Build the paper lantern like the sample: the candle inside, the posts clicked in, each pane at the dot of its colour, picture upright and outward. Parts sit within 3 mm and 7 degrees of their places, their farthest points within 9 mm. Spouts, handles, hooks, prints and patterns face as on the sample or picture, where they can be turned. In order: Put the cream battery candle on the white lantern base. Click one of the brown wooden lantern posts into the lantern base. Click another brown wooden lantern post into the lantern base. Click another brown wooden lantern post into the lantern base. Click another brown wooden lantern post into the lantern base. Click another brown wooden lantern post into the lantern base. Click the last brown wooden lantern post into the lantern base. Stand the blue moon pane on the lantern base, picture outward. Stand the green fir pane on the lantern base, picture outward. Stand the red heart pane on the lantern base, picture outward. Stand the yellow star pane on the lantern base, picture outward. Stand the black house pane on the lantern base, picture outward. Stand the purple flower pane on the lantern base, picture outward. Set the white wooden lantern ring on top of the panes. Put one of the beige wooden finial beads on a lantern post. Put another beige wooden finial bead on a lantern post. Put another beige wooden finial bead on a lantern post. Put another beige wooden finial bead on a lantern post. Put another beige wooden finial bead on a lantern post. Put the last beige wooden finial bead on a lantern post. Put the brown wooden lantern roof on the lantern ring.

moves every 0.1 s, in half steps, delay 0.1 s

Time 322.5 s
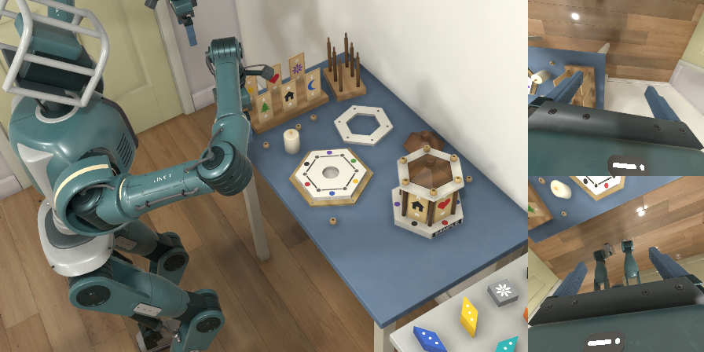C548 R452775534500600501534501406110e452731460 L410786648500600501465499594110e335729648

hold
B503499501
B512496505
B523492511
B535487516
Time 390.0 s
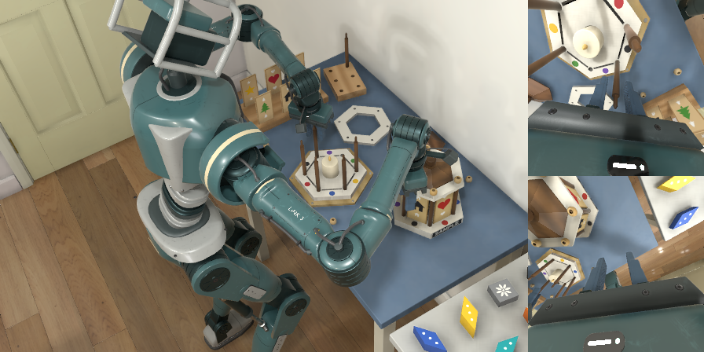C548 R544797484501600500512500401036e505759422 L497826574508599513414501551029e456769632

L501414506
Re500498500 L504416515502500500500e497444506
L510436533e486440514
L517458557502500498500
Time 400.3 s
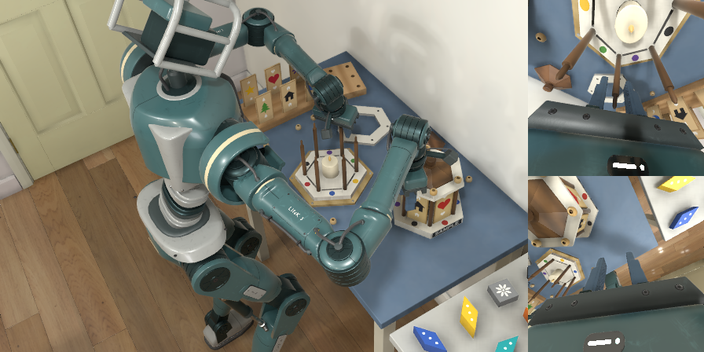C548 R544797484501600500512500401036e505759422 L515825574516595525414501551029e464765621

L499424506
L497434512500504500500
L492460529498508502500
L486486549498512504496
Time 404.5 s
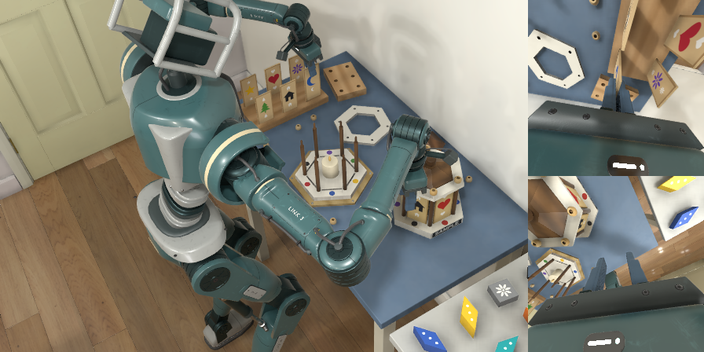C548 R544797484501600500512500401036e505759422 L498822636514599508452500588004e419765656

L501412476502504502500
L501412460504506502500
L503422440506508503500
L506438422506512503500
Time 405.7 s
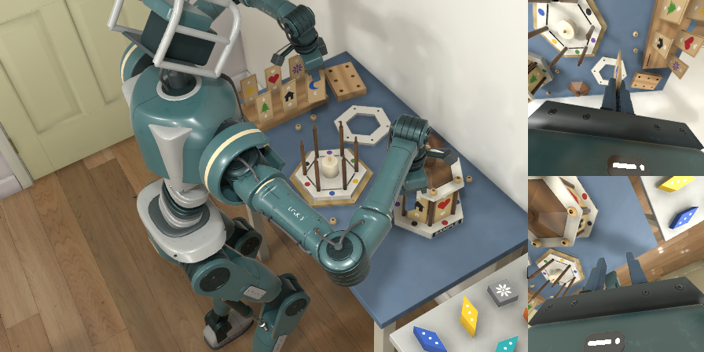C548 R544797484501600500512500401036e505759422 L501789585514597519476485596004e450744636

L506476400506514501500e552454426
L506476402508516501500e548464421
L508474402508516499500e539450412
L508474402508514499500e532450407
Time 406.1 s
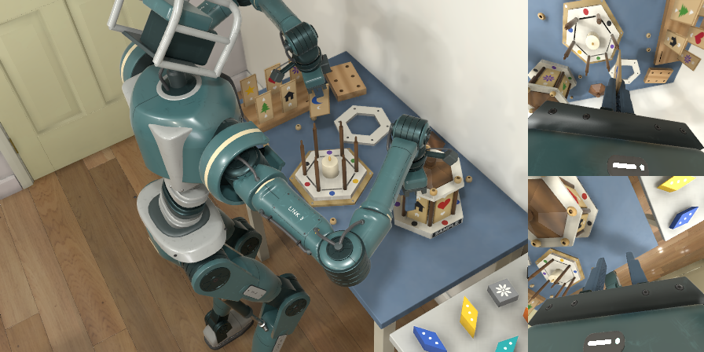C548 R544797484501600500512500401036e505759422 L502784563516596523487479597004e461733618

L506474402508514499500
L506478402506514499500e522468404
L507490408506512499500e512466407
L506506420506512497500e510484417
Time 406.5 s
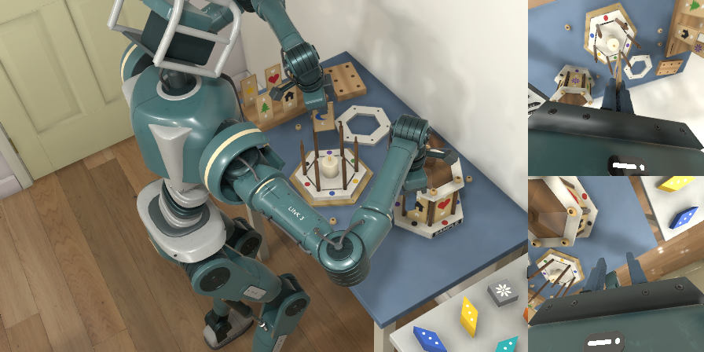C548 R544797484501600500512500401036e505759422 L503780541519594527497473596004e465725596

L506536438504510499500e516510439
L505564458502506498500
L502586480
L499598494500502500500
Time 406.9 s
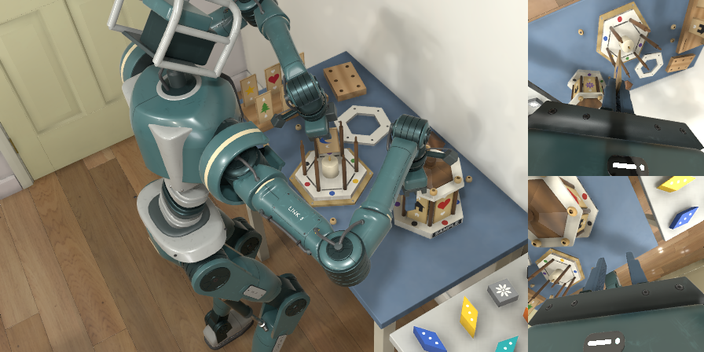C548 R544797484501600500512500401036e505758422 L504792531522593528501471596004e469730586

L500604498e526574501
L500602500e532622514
L500594500e524632517
L500582500e511610509
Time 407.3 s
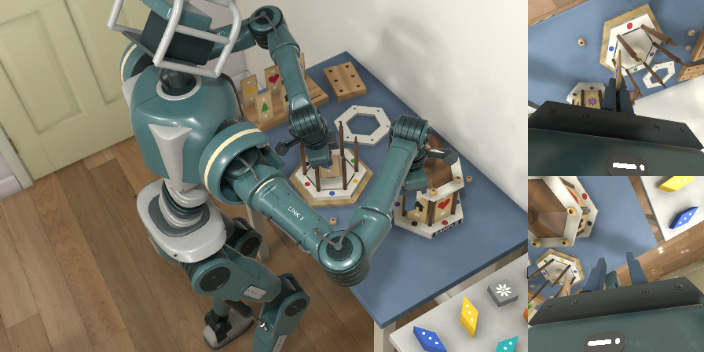C548 R544797484501600500512500401036e505759422 L504815531521594528502471596004e475752588

Re500500500 L500560500e504574502
L500540498e500542498
L500520500e500518498
Le500506500
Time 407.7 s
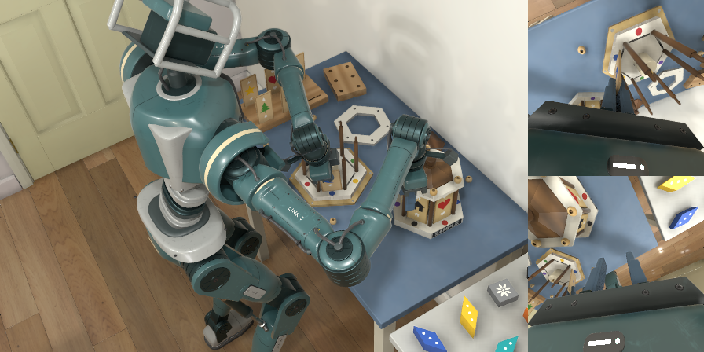C548 R544797484501600500512500401036e505759422 L504824531522593529501471596004e475763588

hold
hold
L498504514500500498500
L499508526
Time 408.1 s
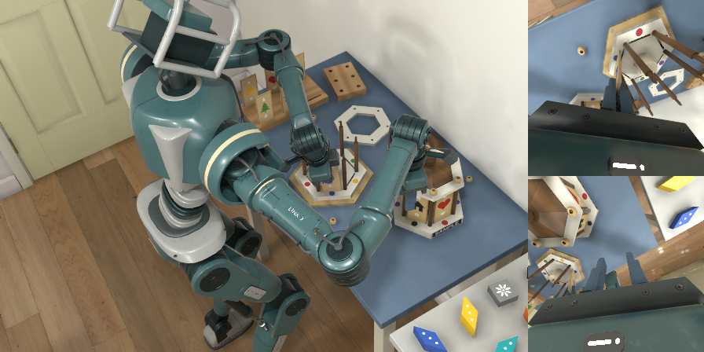C548 R544797484501600500512500401036e505759422 L504825532522593528501471596004e475763589

L499508520
L499508508
L500508500
L500506498
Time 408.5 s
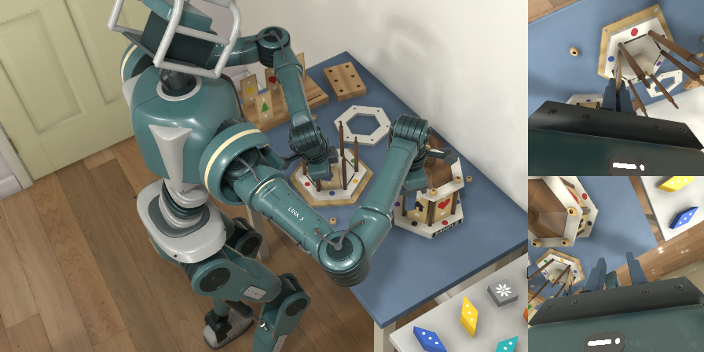C548 R544797484501600500512500401036e505759422 L504826535522593529501471596004e474764592

L501504494498500500500
L499502492496500500500
L496500498492500499500
L495498507490500501500
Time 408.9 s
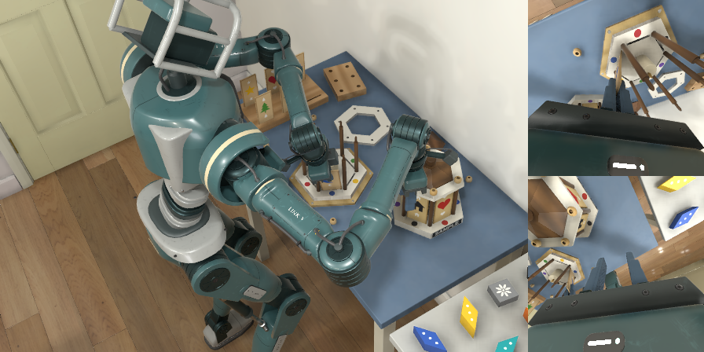C548 R544797484501600500512500401036e505759422 L504827534523594526501474596004e474764592

L500500516483500504500
L505502521479500509500
L507502523474500511500
L507504525475500507500
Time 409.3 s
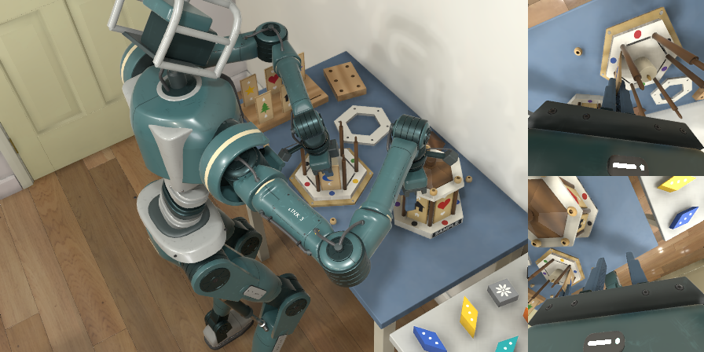C548 R544797484501600500512500401036e505759422 L505827538518598511502489599004e472767603

L503506521479500503500
L502510514486500502500
L501510508
L502508502498500500500
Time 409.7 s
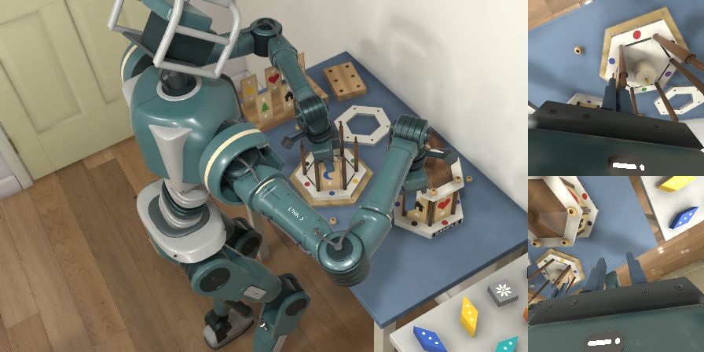C548 R544797484501600500512500401036e505759422 L505829542516599500502500600004e469770611

L500506500
hold
hold
L500500500500500500522
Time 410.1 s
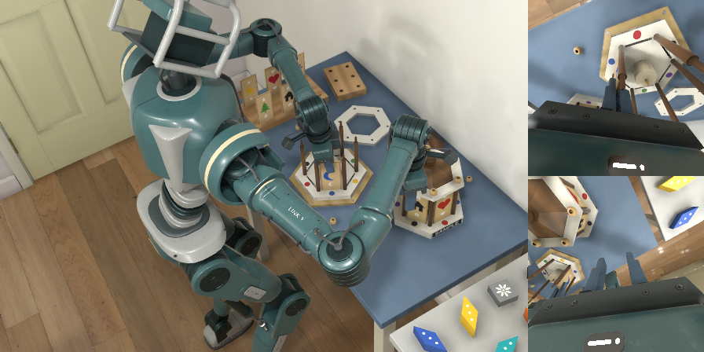C548 R544797484501600500512500401036e505759422 L505829542516599499503500600004e468770612

hold
hold
hold
hold
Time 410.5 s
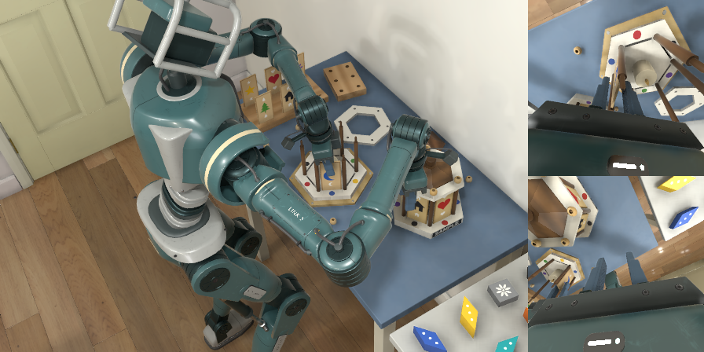C548 R544797484501600500512500401036e505759422 L505829542516599499503500600026e468770612

hold
L500498500
L500484500
L500466500
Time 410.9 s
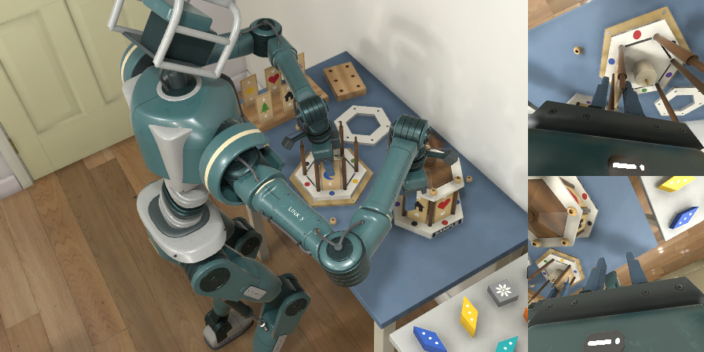C548 R544797484501600500512500401036e505759422 L505828542516599499503500600026e469770612

L500442502
L497424506500498500500e502466502
L490420517500496502500e494468517
L480430532500494502500
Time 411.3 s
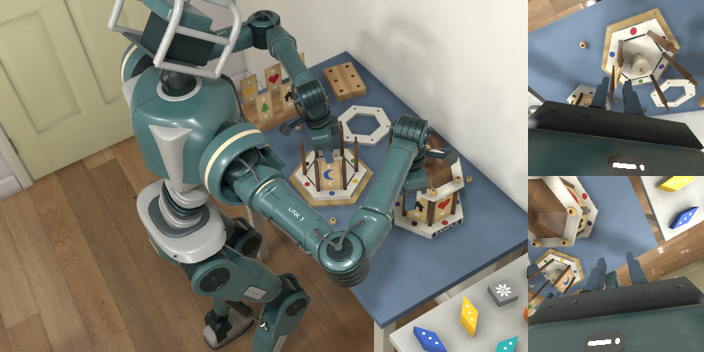C548 R544797484501600500512500401036e505759422 L504813543516599499501501600026e468763614

L467454554501488504500
L455482571501484506500
L451502583499484506500
L447512588499482506500
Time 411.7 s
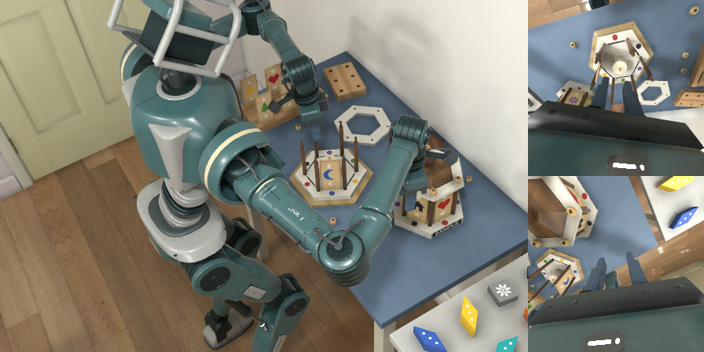C548 R544797484501600500512500401036e505758422 L495807558513599501491500600026e461760627

L445516588499482506500
L445518586499482506500
L447518588499480506500
L447516588499482506500
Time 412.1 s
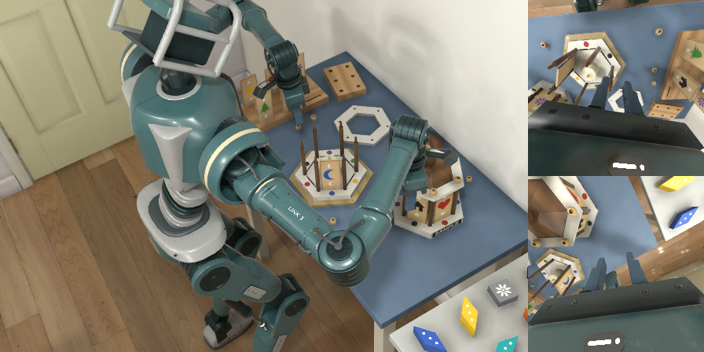C548 R544797484501600500512500401036e505758422 L484811578509600501476501597026e445763643

L447516588499482506500
L447516588499482506500
L447516588499482506500
L445516586499482506500
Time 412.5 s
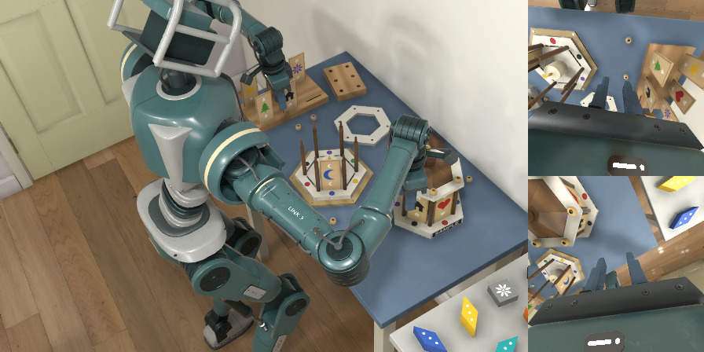C548 R544797484501600500512500401036e505758422 L472814597505600501463501593026e422765655

L450514578499482506500
L457512569499484506500
L467510552500490504500
L480506534500494502500
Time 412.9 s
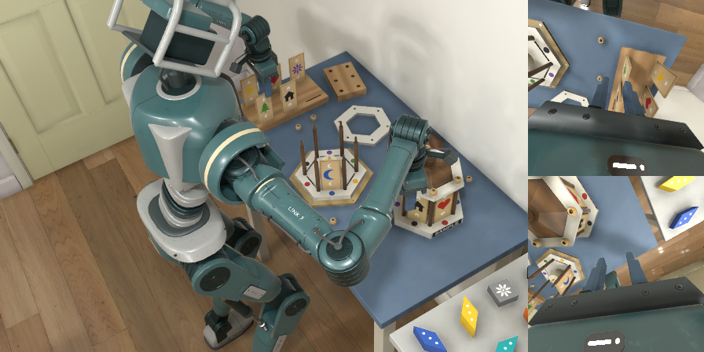C548 R544797484501600500512500401036e505758422 L462817613501600500453500588026e403766659

L490504517
hold
hold
hold
L500512502
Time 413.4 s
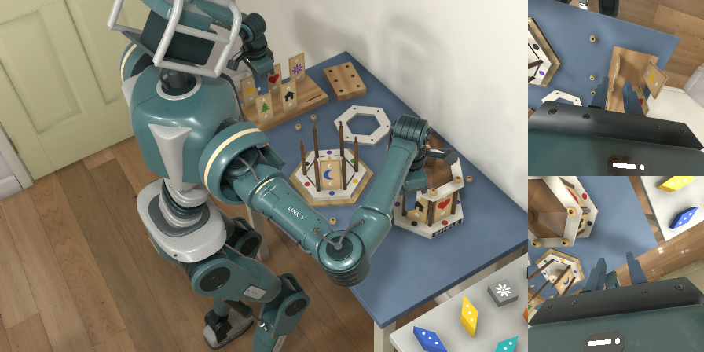C548 R544797484501600500512500401036e505758422 L461818615501600500452500588026e400766659

L497526506
L497542506
L500550502
L500544500
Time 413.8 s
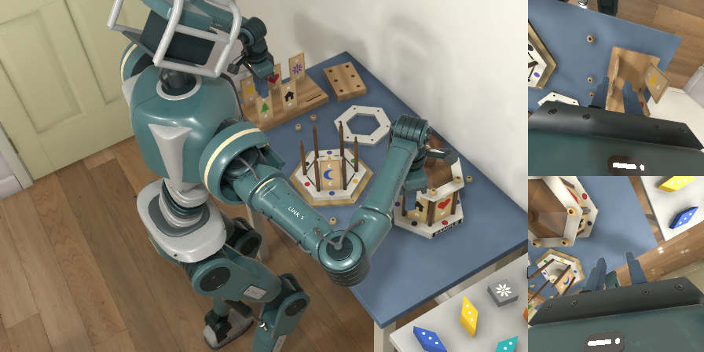C548 R544797484501600500512500401036e505758422 L461823616501600501452500588026e399768659

L500530500
L498516500
hold
hold
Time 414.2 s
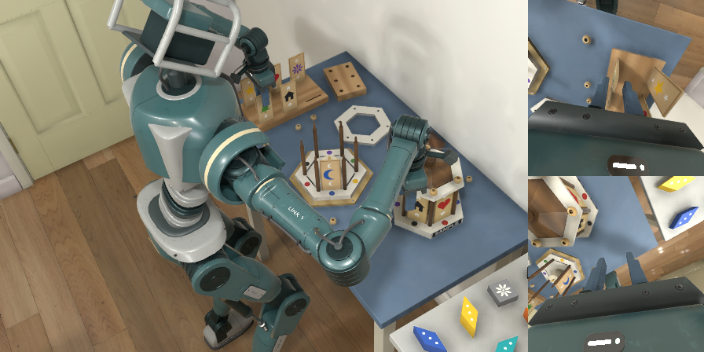C548 R544797484501600500512500401036e505758422 L460830616501600501452500588026e399771659

L502498500500498500474
hold
hold
hold
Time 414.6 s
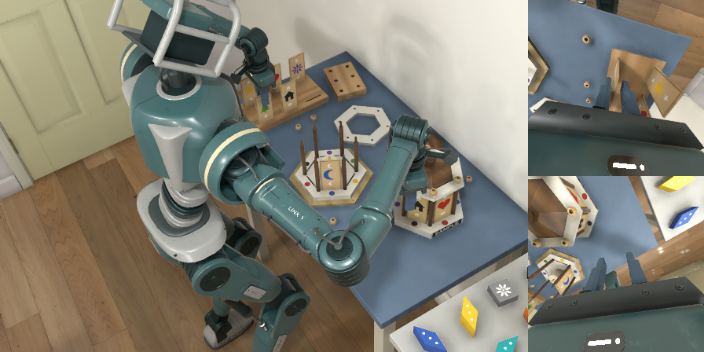C548 R544797484501600500512500401036e505758422 L461830616501600501451500587009e399771659

hold
hold
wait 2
L500484500
L500464500
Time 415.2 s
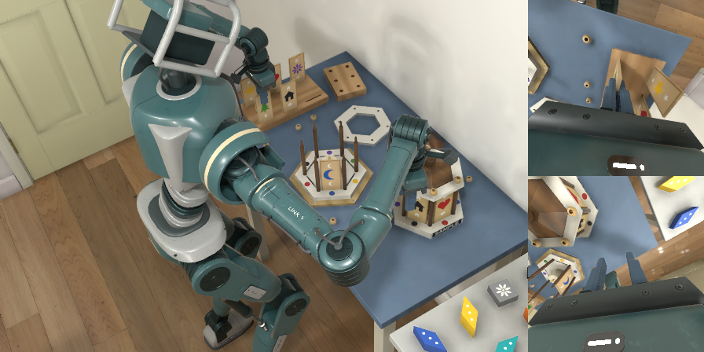C548 R544797484501600500512500401036e505758422 L461830616500600501451500587004e399770659

L504448497500498500500
L513440492502492502500
L524450485504484502500e546476500
L537464478504478502500
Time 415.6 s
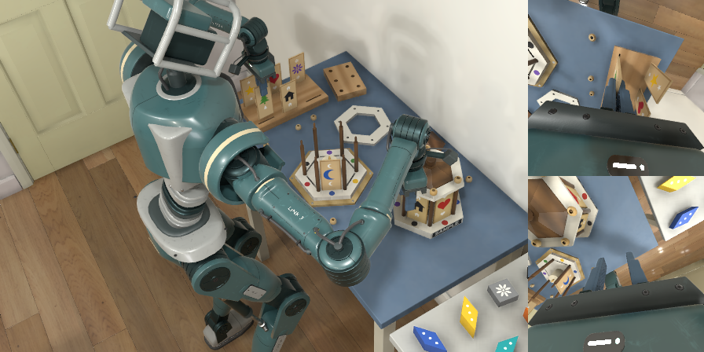C548 R544797484501600500512500401036e505759422 L463818614500600501447499585004e404766659

L546470471504470502500
L553470466506466503500
L555468463506464503500
L557466463506464503500
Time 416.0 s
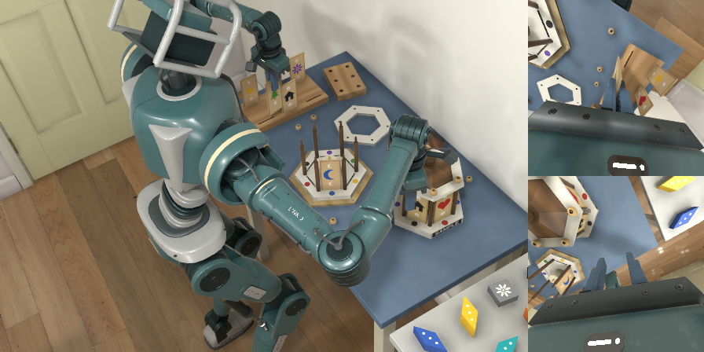C548 R544797484501600500512500401036e505759422 L473811608497600505429495571004e422763655

L555468465505464505500e580474470
L555468465505464505500e571456467
L555468465505464505500e565446462
L555468463503464504500e562444455
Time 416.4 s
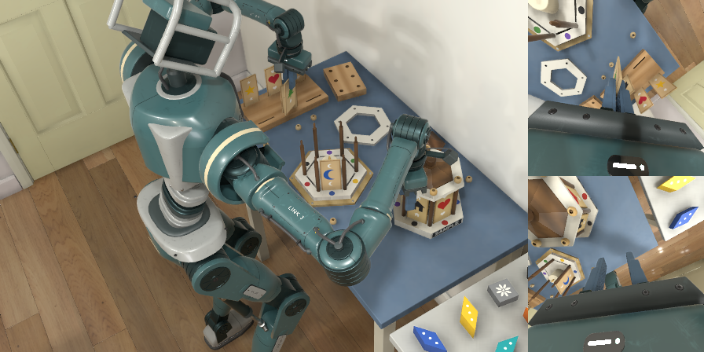C548 R544797484501600500512500401036e505759422 L485804599492599507413489548004e439754647

L555466463503464504500e558454453
L555466463503464504500e554468452
L553468462503464506500e551460446
L553468462501464506500e545460445
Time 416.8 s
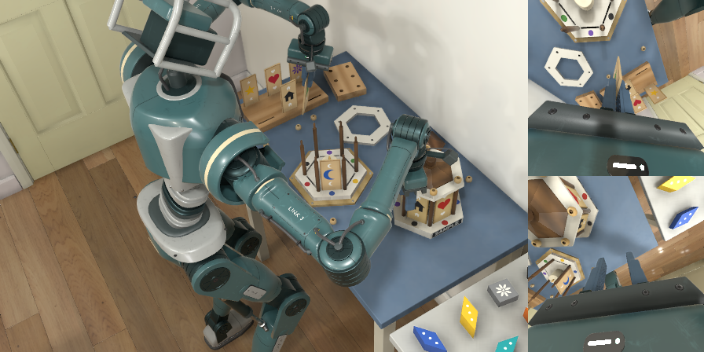C548 R544797484501600500512500401036e505759422 L497797591485599506404484522004e451745636

L555466463501464504500
L555468465501464506500
L555468463501464506500e541472433
L553468460501464506500e537468426
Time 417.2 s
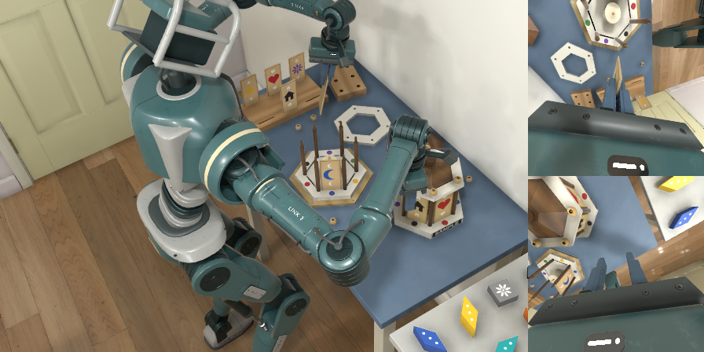C548 R544797484501600500512500401036e505758422 L509789583479598502402479494004e460739622

L555466461501464506500
L555468463499464506500
L553478466499466506500
L546494469500470504500
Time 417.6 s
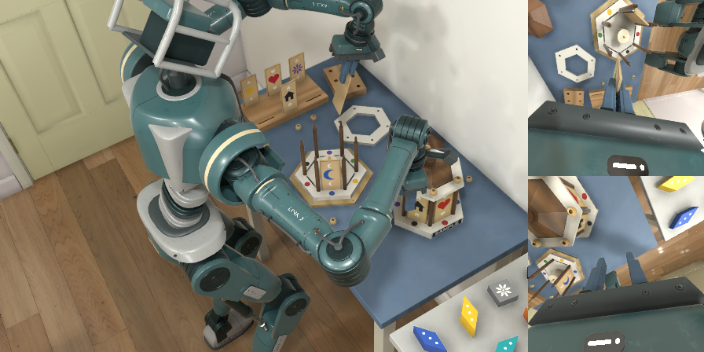C548 R544797484501600500512500401036e505759422 L521782574474596496409474468004e468738604

L535524474500478502500
L524552483500484502500
L513580492500490502500
L506598497
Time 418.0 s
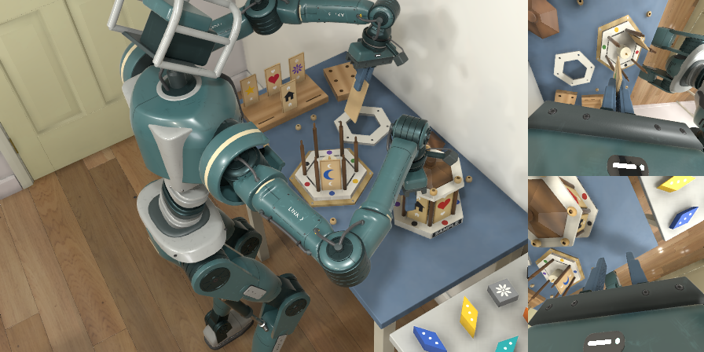C548 R544797484501600500512500401036e505759422 L528789569472596491416471454004e472745597

L502606500
L500604500
L500596500
L500586500
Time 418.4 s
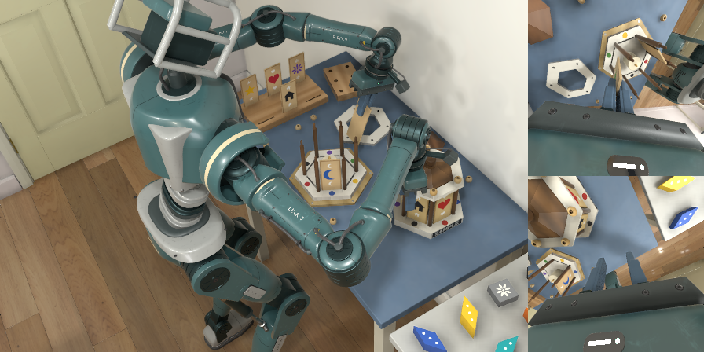C548 R544797484501600500512500401036e505759422 L528812569472595491416471454004e473756599

L500566500
L500542500
L500520500
hold
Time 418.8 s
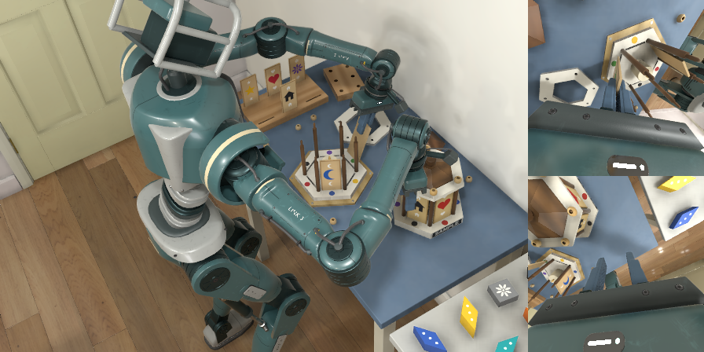C548 R544797484501600500512500401036e505759422 L528825569472596491416471454004e473762598

hold
hold
hold
L489500495
L479502489500498500500
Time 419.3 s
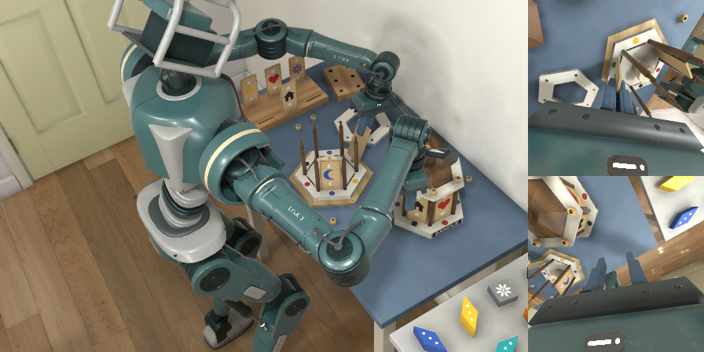C548 R544797484501600500512500401036e505759422 L527825568472596491416471454004e473762599

L485506492
L496508498
L500508500
L500506500
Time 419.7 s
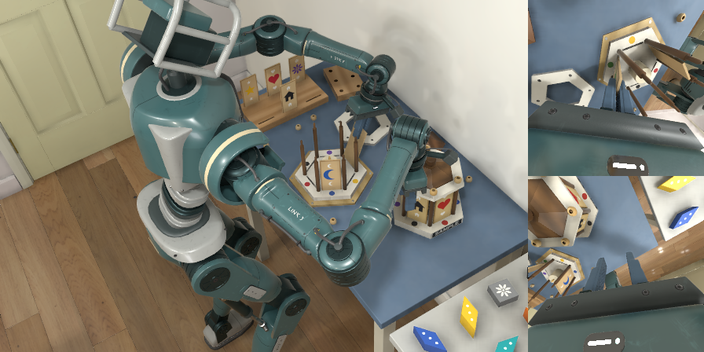C548 R544797484501600500512500401036e505759422 L525827567472596491417471453004e473762601

L504504502
L508502503500500496500
L504500499503500492500
L497498494505502491500
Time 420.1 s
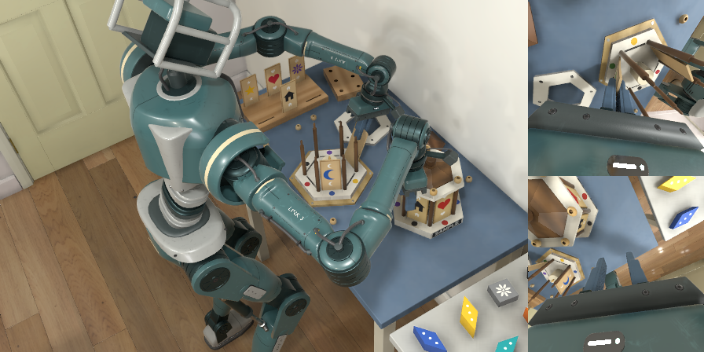C548 R544797484501600500512500401036e505759422 L526827567475596492416474453004e472762602

L489500495506500485500
L481500494503500476500
L477502493503500474500
L475504493505500474500
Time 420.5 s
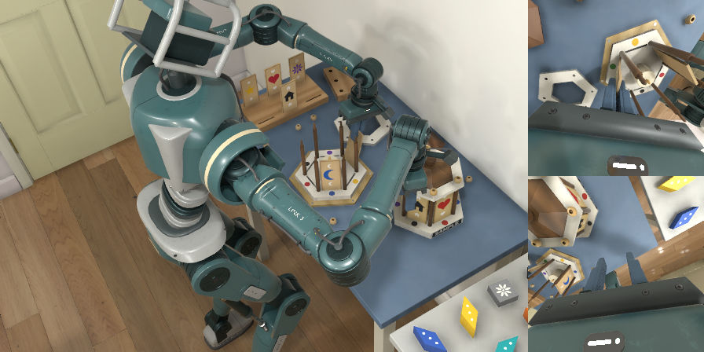C548 R544797484501600500512500401036e505759422 L523827566488599495413487453004e470758609

L479506493506500481500
L485510494505500489500
L492510497
L498508500
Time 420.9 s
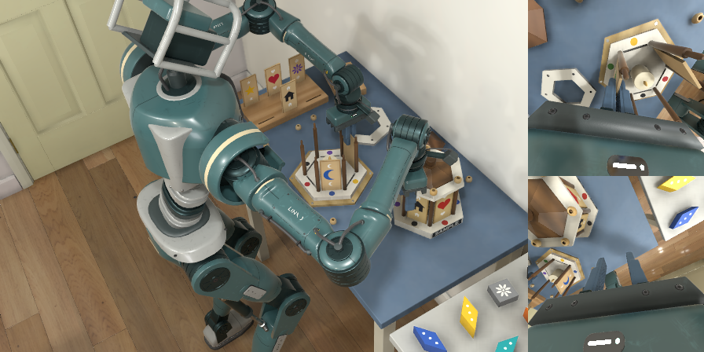C548 R544797484501600500512500401036e505759422 L519829565500600499412500452004e467754616

L500506500500500500500
hold
hold
hold
L500500500500500500522
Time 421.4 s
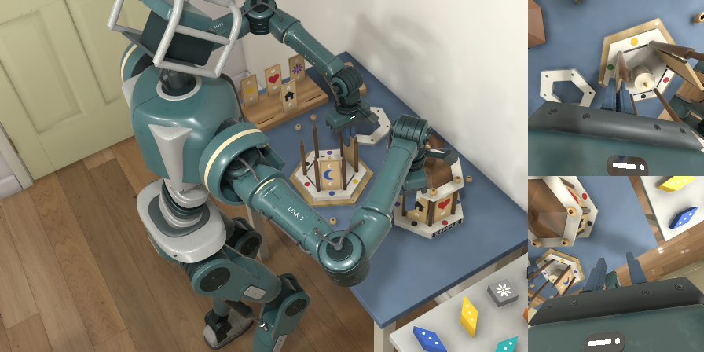C548 R544797484501600500512500401036e505759422 L519830565501600499412500452004e467755616

hold
hold
hold
hold
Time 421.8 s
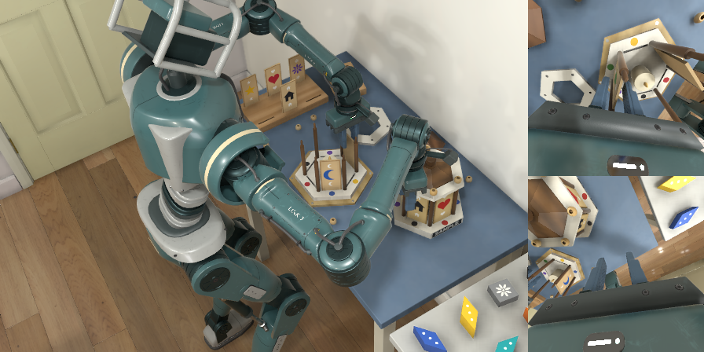C548 R544797484501600500512500401036e505759422 L519830565501600499412500452026e467755616

hold
L500490500
L500476500
L500454502
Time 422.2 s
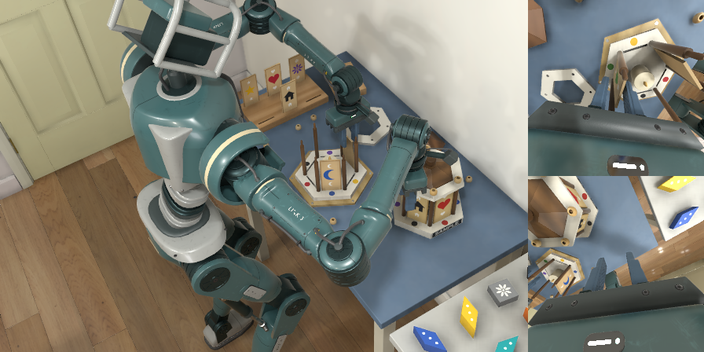C548 R544797484501600500512500401036e505759422 L519828565501600499412500452026e467754616

L500432502
L495426507500496500500
L488434517500490500500
L480454532500482500500
